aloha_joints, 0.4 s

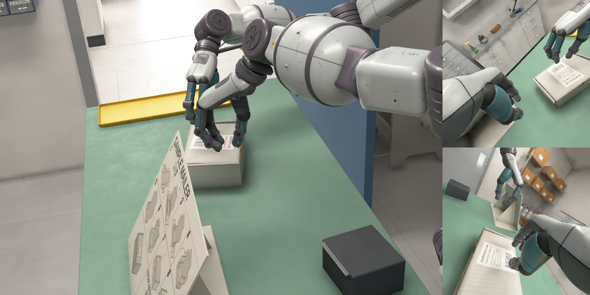R joints 47 33 -32 85 86 -64 -49, 744 -125 994, 12 31 -94, 35 88 33, 31, tips 21 33 153, 31 84 156, 5 84 155. L joints 89 46 -92 109 52 -64 59, 687 114 1051, -4 1 -100, -98 21 4, 18, tips 21 -39 154, 30 -77 155, 6 -78 155. Torso joints 565. Base. Camera 685 1227 1675, 1 -87 -50, -99 4 -9
[1.559, 0.810, -1.599, 1.906, 0.915, -1.125, 1.033, 0.16, 0.021, -0.039, 0.154, 0.030, -0.077, 0.155, 0.006, -0.078, 0.155, 0.820, 0.574, -0.558, 1.477, 1.506, -1.121, -0.852, 0.26, 0.021, 0.033, 0.153, 0.031, 0.084, 0.156, 0.005, 0.084, 0.155, 0.565, 0.000, 0.000, 0.000]

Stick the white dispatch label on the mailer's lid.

[1.557, 0.809, -1.600, 1.905, 0.914, -1.125, 1.034, 0.16, 0.021, -0.039, 0.154, 0.030, -0.077, 0.155, 0.006, -0.078, 0.155, 0.790, 0.658, -0.552, 1.605, 1.411, -1.101, -0.645, 0.43, 0.021, 0.022, 0.153, 0.031, 0.094, 0.155, 0.005, 0.093, 0.154, 0.565, 0.000, 0.000, 0.000]
